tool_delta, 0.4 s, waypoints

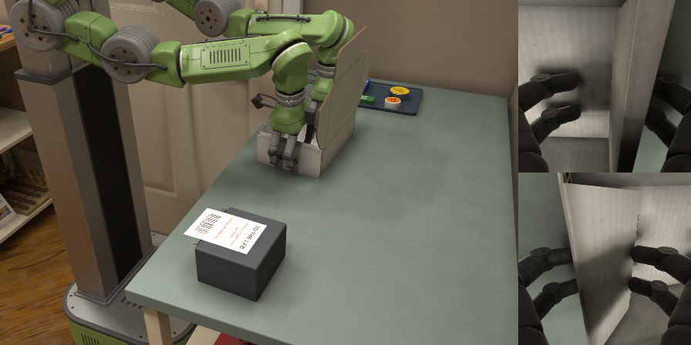R 78 567 930, 9 98 18, 46 -20 87, 49, tips 19 -32 131, 18 32 131, -18 33 131, -18 -33 131. L 168 597 1097, 0 100 -2, 47 2 88, 49, tips 18 33 131, 18 -33 131, -18 -32 131, -18 32 131. Base. Camera 597, 0 55 83, 100 0 0

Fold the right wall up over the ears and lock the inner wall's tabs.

R498498502503488500485t499507498i500488496m500488496r500512496 L503500514498501499511t500499500i500489505m500493504r500500500 B500500500
